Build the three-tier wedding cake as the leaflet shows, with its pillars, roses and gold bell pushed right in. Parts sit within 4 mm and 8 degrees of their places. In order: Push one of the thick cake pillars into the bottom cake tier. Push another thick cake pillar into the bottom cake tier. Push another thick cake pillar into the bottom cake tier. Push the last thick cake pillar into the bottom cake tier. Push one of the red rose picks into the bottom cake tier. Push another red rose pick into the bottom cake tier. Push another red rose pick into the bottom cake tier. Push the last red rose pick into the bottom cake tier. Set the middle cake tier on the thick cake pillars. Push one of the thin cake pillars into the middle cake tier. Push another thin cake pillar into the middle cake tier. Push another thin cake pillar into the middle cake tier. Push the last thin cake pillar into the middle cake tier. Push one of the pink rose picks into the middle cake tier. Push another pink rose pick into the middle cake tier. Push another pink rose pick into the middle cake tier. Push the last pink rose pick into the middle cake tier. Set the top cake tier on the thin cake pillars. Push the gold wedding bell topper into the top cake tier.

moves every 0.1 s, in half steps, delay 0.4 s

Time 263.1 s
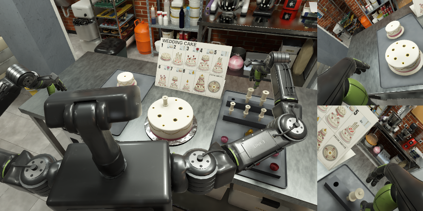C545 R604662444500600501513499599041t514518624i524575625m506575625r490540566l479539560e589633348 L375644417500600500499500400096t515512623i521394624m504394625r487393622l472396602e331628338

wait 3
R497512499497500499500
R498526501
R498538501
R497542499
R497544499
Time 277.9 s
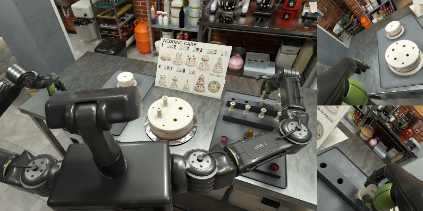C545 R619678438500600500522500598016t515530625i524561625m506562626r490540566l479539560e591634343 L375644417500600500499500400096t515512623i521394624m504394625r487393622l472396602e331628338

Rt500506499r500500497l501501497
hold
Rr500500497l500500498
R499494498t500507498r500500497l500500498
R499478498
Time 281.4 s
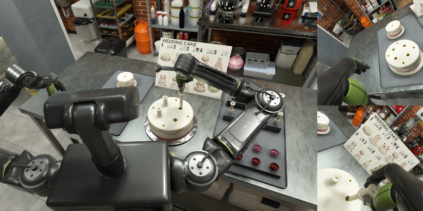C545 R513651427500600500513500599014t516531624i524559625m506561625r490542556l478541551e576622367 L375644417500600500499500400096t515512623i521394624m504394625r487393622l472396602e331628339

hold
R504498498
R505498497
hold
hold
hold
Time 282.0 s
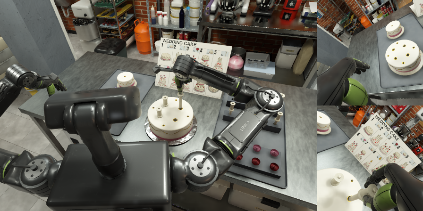C545 R512652427500600500512500599015t515530624i523559625m507562625r490543556l478541551e576621367 L375644417500600500499500400096t515512623i521394624m504394625r487393622l472396602e331628339

R501500497
R502504499501500502500
R502508499
R502508499
R502508499
R502508499503500501500
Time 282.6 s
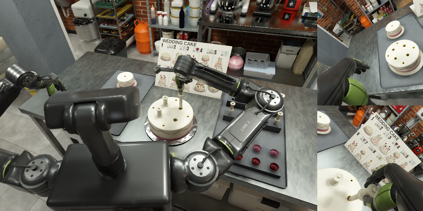C545 R513652427500600500512500599015t515530624i523559625m507562625r490543556l478541551e576621367 L375644417500600500499500400096t515512623i521394624m504394625r487393622l472396602e331628339

R502508499
R501508497
R501508497
R501508497
R502508499
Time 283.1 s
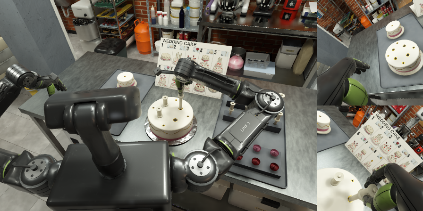C545 R513655427499600501512499599015t515530624i523559625m507562625r490543556l478541551e577622366 L375644417500600500499500400096t515512623i521394624m504394625r487393622l472396602e331628339

R502508499
R501506497
hold
hold
Rt501508498i500497499m499495498
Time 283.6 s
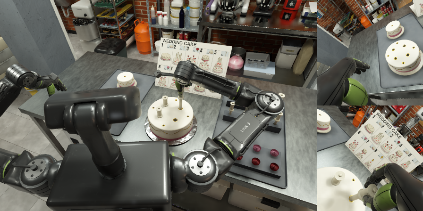C545 R513658427499600501512499599015t515530624i523559625m507562625r490543556l478541551e577624366 L375644417500600500499500400096t515512623i521394624m504394625r487393622l472396602e331628339

hold
R502508499
R502528499
R502548499
R501560497
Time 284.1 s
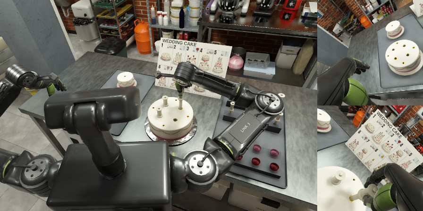C545 R513658427499600501512499599015t515531624i524559625m506562625r490543556l478541551e577624366 L375644417500600500499500400096t515512623i521394624m504394625r487393622l472396602e331628339

R501556497
R501544497
R502528499
R501520497
R501512497
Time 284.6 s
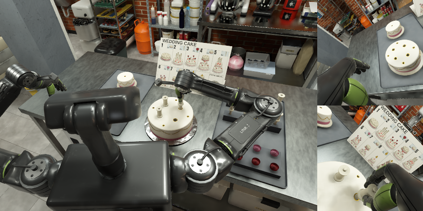C545 R513669427499600501512499599015t515531624i524559625m506561625r490543556l478541551e578628366 L375644417500600500499500400096t515512623i521394624m504394625r487393622l472396602e331628339

hold
hold
Rt500504499i500499500m500497499
R504498498t500499500i500499500m500499500
Rt500498500i500502500m500502500
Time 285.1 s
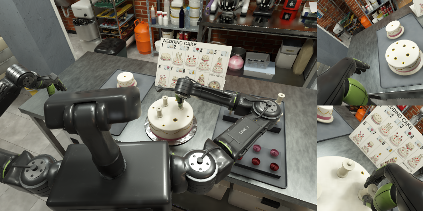C545 R513676427499600501513499599014t515531624i524559625m506561625r490543556l478541551e578632366 L375644417500600500499500400096t515512623i521394624m504394625r487393622l472396602e331628339

Rt500496500i500504500m500504500
Rt500490500i501513500m500512500r500499502l500499501
R501498497t500489500i500514500m500512500r500500504l500498505
Rt500493500r500499504
hold
R501494497r500497504l501500502
R501478497r500498504e498484501
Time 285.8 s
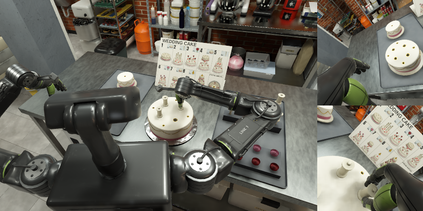C545 R513676427499600501513499599022t515527624i524563625m506565625r490543556l478541551e578632365 L375644417500600500499500400096t515512623i521394624m504394625r487393622l472396602e331628339

R503458496r500499504l501500502
R514442498500502500500l500500502
R533438500500506500500r500500502
R566448500500510500500l500500502
R593468500498514501500
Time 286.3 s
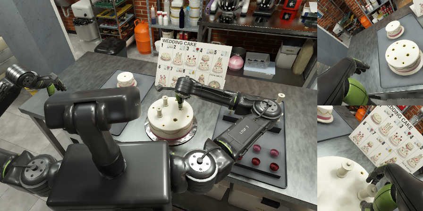C545 R513674427499600501513499599042t515518624i524575625m506575625r490540563l479539557e578631365 L375644417500600500499500400096t515512623i521394624m504394625r487393622l472396602e331628339

R609482501498516501500
R609488501500518500500
R609490501499520498500
R609492501499520498500e522498452
R607494502500522500500
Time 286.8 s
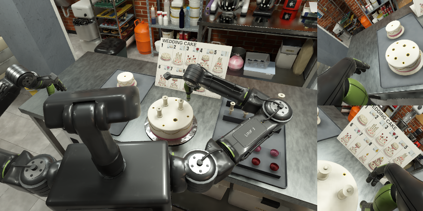C545 R526661428499600501519499598042t515518624i524575625m506575625r490540566l479539559e583627358 L375644417500600500499500400096t515512623i521394624m504394625r487393622l472396602e331628338

R607494502502522499500
R609496501499522498500
R609496501499524498500
R606496500500524500500
R606494500500524500500
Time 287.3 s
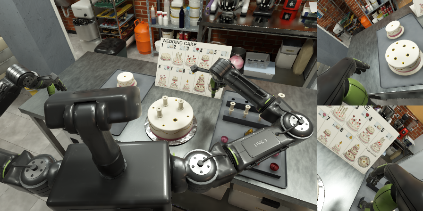C545 R555659429499600500537500593042t515518624i524575625m506575625r490540566l479539560e590628344 L375644417500600500499500400096t515512623i521394624m504394625r487393622l472396602e331628339

R606494500502522499500
R607494502501522497500
R607496502499522498500
R605496501499520498500e495492509
R605498501501520497500
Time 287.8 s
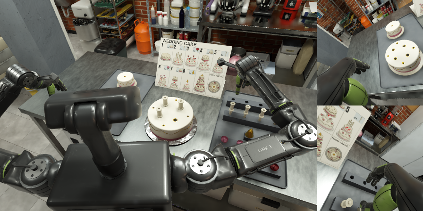C545 R585658430499600500556501583042t515518624i524575625m506575625r490540566l479539560e593629338 L375644417500600500499500400096t515512623i521394624m504394625r487393622l472396602e331628339

R605500501502518499500
R600504501502516499500
R592508503501514497500
R565514502499510498500
R538516500499506498500
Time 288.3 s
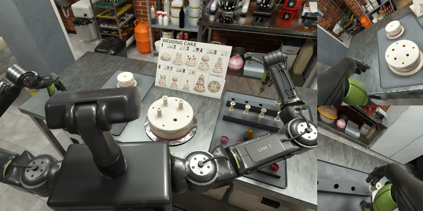C545 R614658431500600499572501570042t515518624i524575625m506575625r490540566l479539560e592628339 L375644417500600500499500400096t515512623i521394624m504394625r487393622l472396602e331629339

R515508499
R504500498
R497496499502500499500
hold
hold
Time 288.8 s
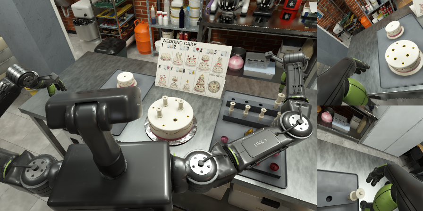C545 R635662431499600499579501562042t515518624i524575625m506575625r490540566l479539560e590628346 L375644417500600500499500400096t515512623i521394624m504394625r487393622l472396602e331628339

hold
hold
R495496498
hold
hold
hold
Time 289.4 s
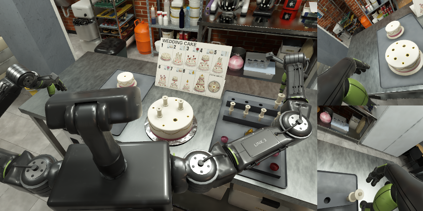C545 R636662432500600500579500561042t515518624i524575625m506575625r490540566l479539560e590628346 L375644417500600500499500400096t515512623i521394624m504394625r487393622l472396602e331628339

R499512498
R499526498
R500538496
R500542496
R499544498
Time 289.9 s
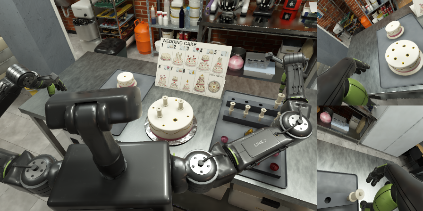C545 R636662432500600500579500561042t515518624i524575625m506575625r490540566l479539560e590628346 L375644417500600500499500400096t515512623i521394624m504394625r487393622l472396602e331628339

R497542499t500505500i500495500m500495500
R497534499t500512500i500489500m500488500
R499524498i500489500m500488500
R499510498t500510500i500489500m500489500
R498502496t500508500i500496500m500495500
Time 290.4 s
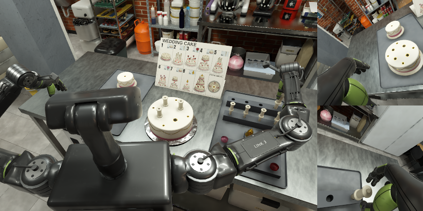C545 R636674431500600499579500561042t515518624i524575625m506575625r490540566l479539560e590632345 L375644417500600500499500400096t515512623i521394624m504394625r487393622l472396602e331628339

Rt499500500i500496500m501499500
Rt500501499i499499500m500498499
Rt500506498i499497499m500495498r500500498l500500498
Rt501512496i499496498m500494497r500500497l501500497
Ri499495498r500500497
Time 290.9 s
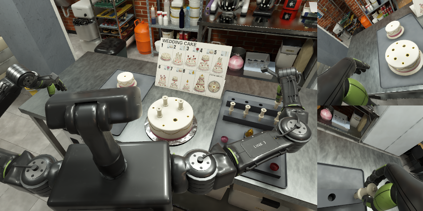C545 R636678431500600500579500561016t515530625i524562625m506561626r490540566l479539560e591633344 L375644417500600500499500400096t515512623i521394624m504394625r487393622l472396602e331628339

Rt501512497i499494499m500494498r500500497l501501497
Rr500500497
Rr500500497l500500498
R499494498r500500497l500500498
R499476498
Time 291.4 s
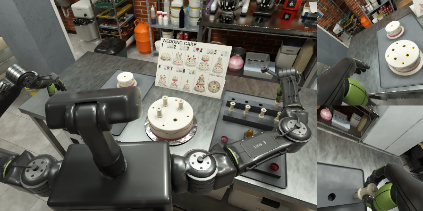C545 R636679431500600500579500561015t516531624i524561625m506561625r490540563l479539557e591633344 L375644417500600500499500400096t515512623i521394624m504394625r487393622l472396602e331628339

R499454498r500501497l500501498e499482503 Le501502502
R496434497
R494424496
R481414493500498500500r499501499l500501499
R463408491500496500500
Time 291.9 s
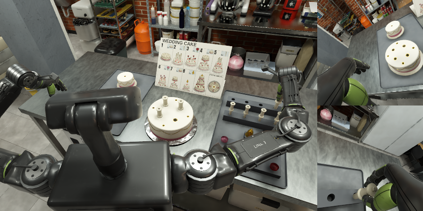C545 R636676431500600500579500561014t515531624i524561626m506560625r491540559l479540553e591633344 L375644417500600500499500400096t515512623i521394624m504394625r487393622l472396602e331628339

R439416487502494499500
R416434482500494500500r500502499l500500499
R404452479500494500500
R396466481500492500500
R390478479498492501500e504494485
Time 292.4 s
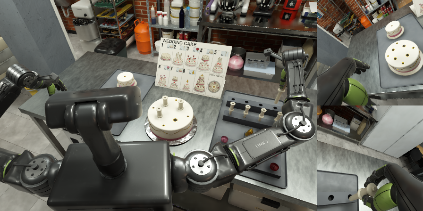C545 R630655431500600500578500563014t515531624i524561626m506560625r490541557l478542552e590627344 L375644417500600500499500400096t515512623i521394624m504394625r487393622l472396602e331629339

R390486479498492501500e503494488 Le501492497
R390490479499492503500
R390494479499492503500
R389496480498490501500
R389496480498490501500
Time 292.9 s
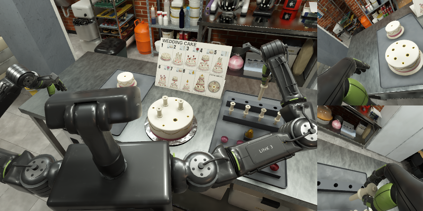C545 R604645426501600500573499568014t515531624i524561626m506560625r490543556l478542551e592626338 L375644417500600500499500400096t515512623i521394624m504394625r487393622l472396602e331629339

R390496479499490503500
R389496480499490503500e488484530
R389494480498492501500
R389494480500492500500
R390496479501490502500
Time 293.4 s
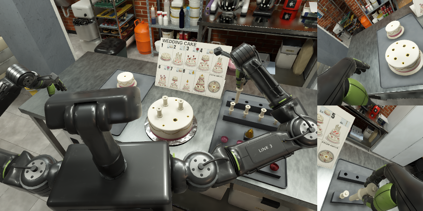C545 R574643420501600500568499574014t515531624i524561626m506560625r490543556l478542551e592625339 L375644417500600500499500400096t515512623i521394624m504394625r487393622l472396602e331628338

R390496479499490503500e470470550
R390496479498492501500e465450548
R392498478498492501500e457438545
R392504478500492500500e451432541
R393510480500492500500e444428540
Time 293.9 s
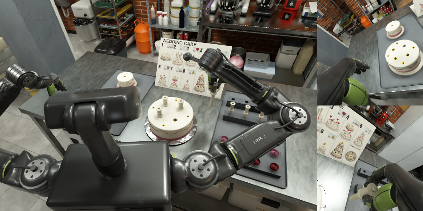C545 R545642415500600501561499579014t515531624i524561626m506560625r490543556l478542551e587621350 L375644417500600500499500400096t515512623i521394624m504394625r487393622l472396602e331628338

R402522480e439432535
R414532483499496503500e440446533
R446536488499496503500e460478528
R474532492501496502500e483500519
R494520496
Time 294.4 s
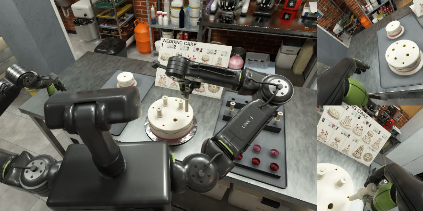C545 R515644410501600501556499583014t515531624i524561626m506560625r490543556l478542551e575605362 L375644417500600500499500400096t515512623i521394624m504394625r487393622l472396602e331628338

hold
hold
hold
hold
hold
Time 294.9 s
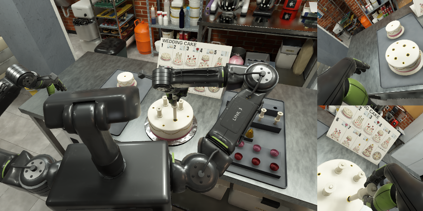C545 R505652408500600500554500584014t515531624i524561626m506560625r490543556l478542551e566598368 L375644417500600500499500400096t515512623i521394624m504394625r487393622l472396602e331628338

R505500497
hold
R505498497
R504498498
hold
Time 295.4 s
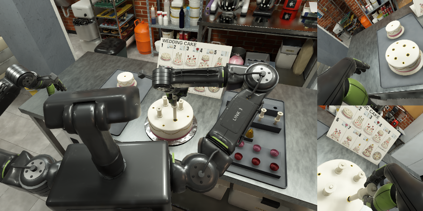C545 R505652408500600500554500584014t515531624i524561626m506560625r490543556l478542551e566598368 L375644417500600500499500400096t515512623i521394624m504394625r487393622l472396602e331628338

hold
R503500496
R503504496
R505508497501500502500
R505508497502500504500
R503508496
R503508496501500502500
